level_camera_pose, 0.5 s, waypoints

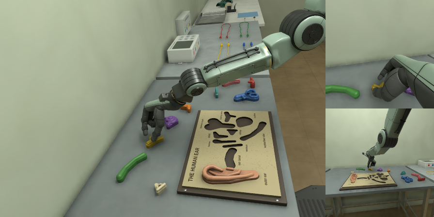R -122 533 741, -36 90 -26, -61 -1 79, 15, tips 19 32 149, 20 80 150, 8 52 90, -13 48 80. Camera 583, -7 50 86, 99 14 0
R469633435464590474439499579015t500500500i500500500m500500500r500500500

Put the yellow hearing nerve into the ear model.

R469638435464590474439499580011t500504500i500497500
